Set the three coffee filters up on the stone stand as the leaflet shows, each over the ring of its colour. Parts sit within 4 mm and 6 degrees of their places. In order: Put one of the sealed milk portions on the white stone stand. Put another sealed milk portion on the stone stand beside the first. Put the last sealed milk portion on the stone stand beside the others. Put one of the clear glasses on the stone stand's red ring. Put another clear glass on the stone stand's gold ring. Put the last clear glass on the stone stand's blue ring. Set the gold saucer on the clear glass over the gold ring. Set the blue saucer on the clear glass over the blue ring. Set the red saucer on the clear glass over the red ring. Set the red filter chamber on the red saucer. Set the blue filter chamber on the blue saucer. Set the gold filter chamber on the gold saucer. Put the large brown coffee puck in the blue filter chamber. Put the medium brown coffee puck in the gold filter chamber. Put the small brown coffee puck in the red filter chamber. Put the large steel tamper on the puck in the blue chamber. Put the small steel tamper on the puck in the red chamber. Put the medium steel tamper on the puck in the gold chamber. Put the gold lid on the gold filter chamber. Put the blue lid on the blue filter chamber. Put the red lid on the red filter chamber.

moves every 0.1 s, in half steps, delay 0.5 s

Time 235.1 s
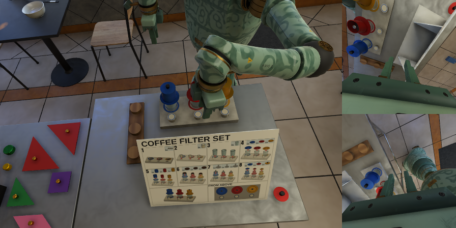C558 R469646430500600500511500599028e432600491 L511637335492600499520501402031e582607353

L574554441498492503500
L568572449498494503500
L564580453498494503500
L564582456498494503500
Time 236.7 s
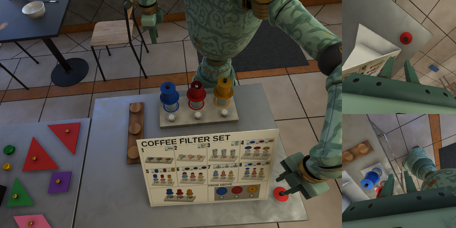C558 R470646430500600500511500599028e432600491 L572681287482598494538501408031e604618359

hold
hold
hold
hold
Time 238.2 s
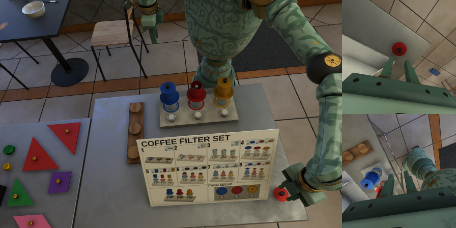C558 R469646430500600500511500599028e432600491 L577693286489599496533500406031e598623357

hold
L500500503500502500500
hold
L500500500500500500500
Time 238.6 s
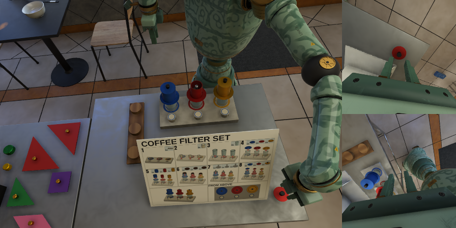C558 R469646430500600500511500599028e432600491 L579694287499600500524500403031e595624356

hold
hold
hold
L502508501
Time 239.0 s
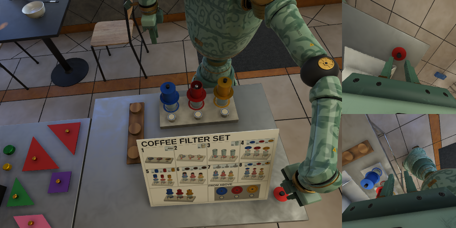C558 R469646430500600500511500599028e432600491 L579694287500600500524500403031e595624356

L502522501
L500538500
L500546500
L500542500
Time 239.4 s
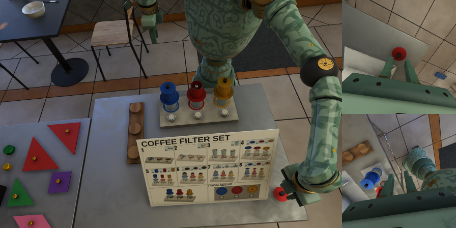C558 R469646430500600500511500599028e432600491 L579695287500600500523500403031e594624356

L502528501500500500491
L502514501
L500506500
hold
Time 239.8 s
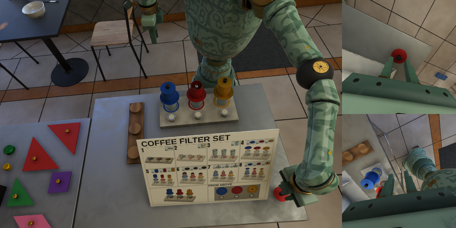C558 R469646430500600500511500599028e432600491 L579701287500600500523500403031e592627356

hold
hold
L502498501500500500488
hold
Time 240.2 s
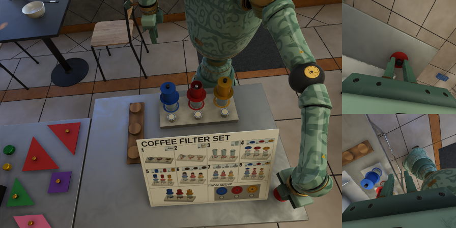C558 R469646430500600500511500599028e432600491 L579706287500600500523500403022e588631356

hold
hold
L500498500498500499494
L500498500498500499504
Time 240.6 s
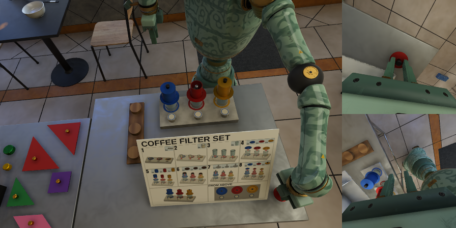C558 R469646430500600500511500599028e432600491 L579706287500600500523500403018e588631356

hold
hold
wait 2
L500484503
L498464503
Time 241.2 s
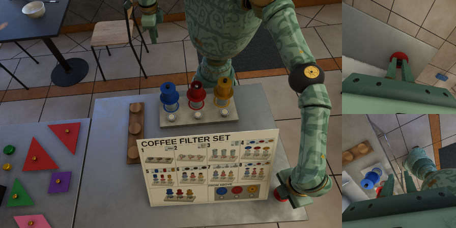C558 R469646430500600500511500599028e432600491 L579706287500600500523500403015e588631356

L492436507500500503500
L483412512500502503500
L477394517502504501500
L470388522502504501500
L469388524502504501500
L466390524500506503500
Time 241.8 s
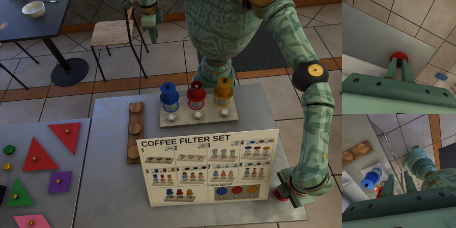C558 R469646430500600500511500599028e432600491 L579703287501600500523499403015e591628356

L462392529500506503500
L456396534502508501500e503474500
L451400540503508502500
L444404545502508504500
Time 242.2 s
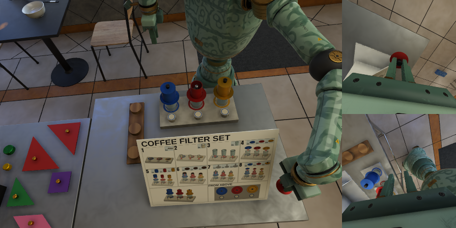C558 R469646430500600500511500599028e432600491 L574682290499600499521499402015e600619358

L442406549500510503500
L442408551500510503500
L439418559502510504500
L434434568502512504500
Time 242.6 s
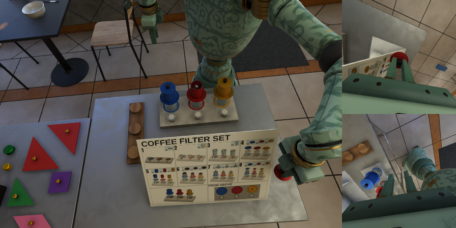C558 R470646430500600500511500599028e432600491 L566660296498600499517499401015e603614359

L429460579502514504500
L426484589502514504500
L428506593502516507500
L432518597502516507500
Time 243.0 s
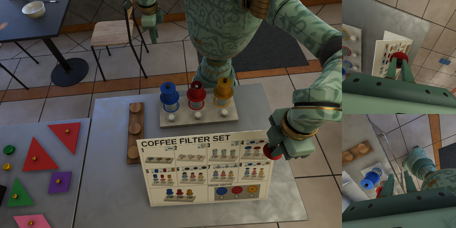C558 R469646430500600500511500599028e432600491 L554640306495600498511499401015e601610358

L437528598504514505500
L440534600504514505500
L446536602504514505500
L450536603502514507500
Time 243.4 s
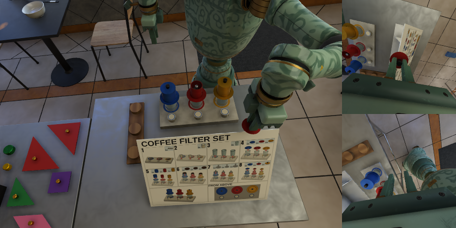C558 R469646430500600500511500599028e432600491 L542631319493600499503499400015e599608357

L455538607502516507500
L459538608504516505500
L462538607504514505500
L465540607504512505500
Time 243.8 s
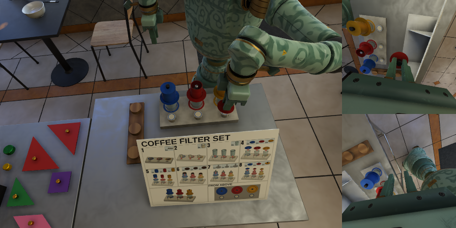C558 R470646430500600500511500599028e432600491 L528636338489599500493499400015e597609356

L472544598504512505500
L479546582504512505500
L488544554
L495536526
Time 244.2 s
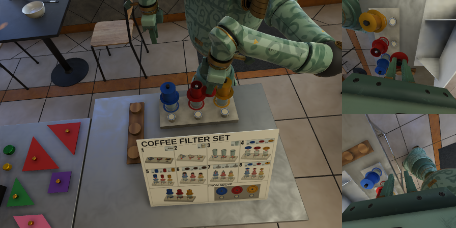C558 R470646430500600500511500599028e432600491 L516645362485599502481499402015e593612355

L498522509
hold
L500502500
hold
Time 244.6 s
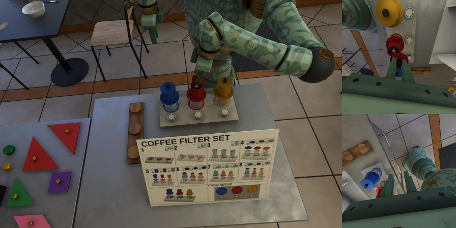C558 R469646430500600500511500599028e432600491 L510654382482598504473499404015e585615353

hold
L502500501
hold
hold
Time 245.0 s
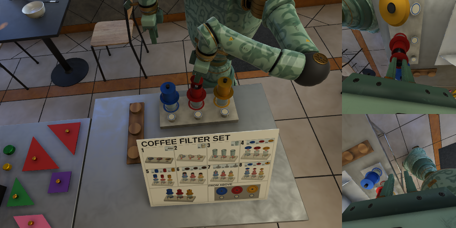C558 R469646430500600500511500599028e432600491 L509659385482598505472500404015e584618353

hold
L499508504500500503500
L498516506501500506500
L499520504502502507500
L500520503
L500518503
L500516503
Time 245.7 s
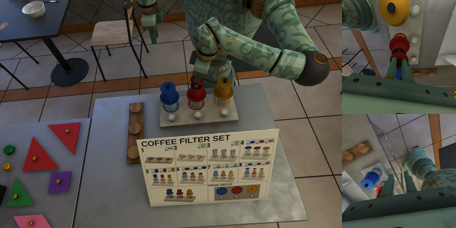C558 R469646430500600500511500599028e432600491 L509660385482598505472500404015e584618353

L502512501
L503506500
L503504500
L503504500
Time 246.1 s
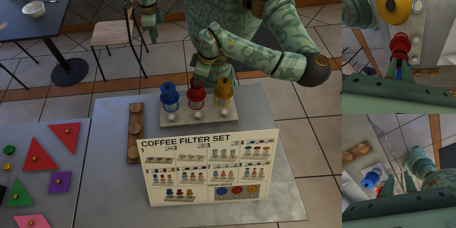C558 R469646430500600500511500599028e432600491 L509664386478597507471500404015e586620354

L503502500500498497500
L504500501499498494500
L502500501496500489500
L499502502493502482500
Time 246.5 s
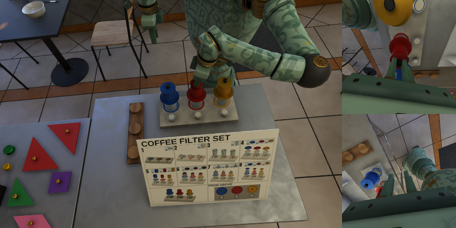C558 R469646430500600500511500599028e432600491 L509666386478597507471500404015e587621354

L497504500492500478500
L496504502492500478500
L499502502495500486500
L500500500
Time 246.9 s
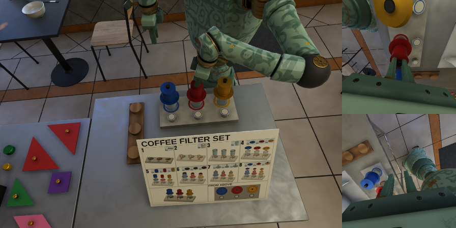C558 R469646430500600500511500599028e432600491 L510667386480598506472500404015e587621354

hold
hold
L499500502500500500513
hold
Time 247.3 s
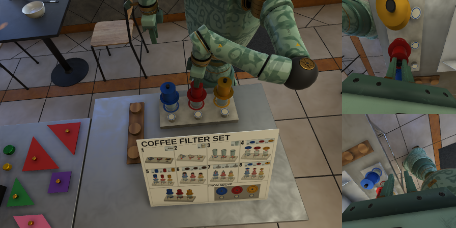C558 R469646430500600500511500599028e432600491 L509668386494600502471500404015e576621353

hold
hold
L502498501
L502486501
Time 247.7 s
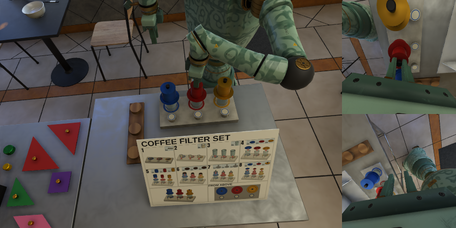C558 R470646430500600500511500599028e432600491 L509668386496600501471500404015e575620352

L500472503
L497454513
L495440526500500500511
L490438553
L484444576498500499511
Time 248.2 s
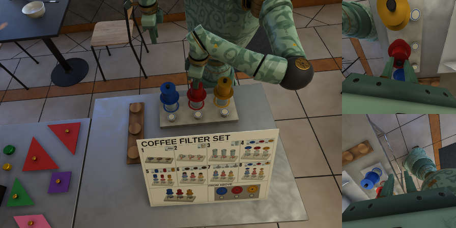C558 R469646430500600500511500599028e432600491 L509668386496600501471500404028e575620352

L480452591
L479458592500500500510
L482466592
L483472583
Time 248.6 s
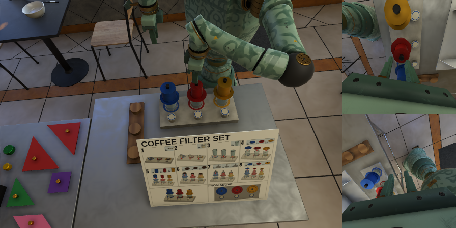C558 R469646430500600500511500599028e432600491 L508659389496600501472500404039e572615352

L488482561
L492490539
L497496520
hold
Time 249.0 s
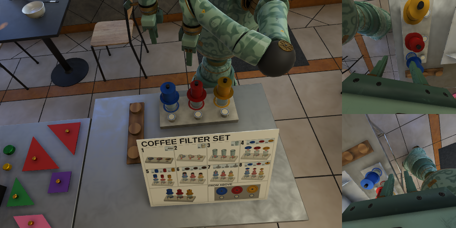C558 R469646430500600500511500599028e432600491 L504649406496600500472499404060e555605354

hold
hold
hold
hold
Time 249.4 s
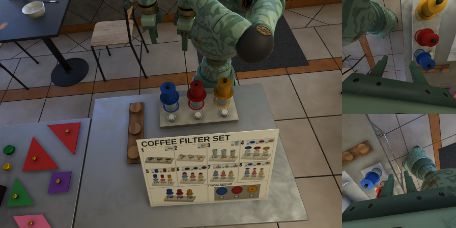C558 R469646430500600500511500599028e432600491 L501644419496600500472499404060e543598359

hold
hold
hold
hold
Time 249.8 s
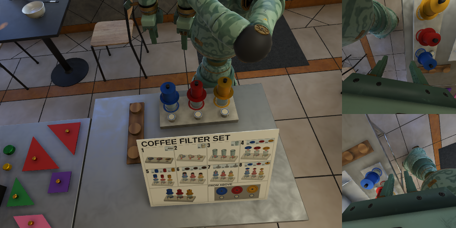C558 R469646430500600500511500599028e432600491 L501644420496600501472500404060e542598359

hold
hold
hold
hold
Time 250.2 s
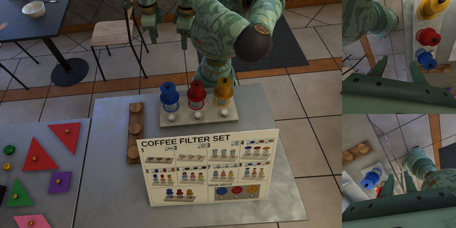C558 R469646430500600500511500599028e432600491 L501644420496600501471500404060e542598359

done
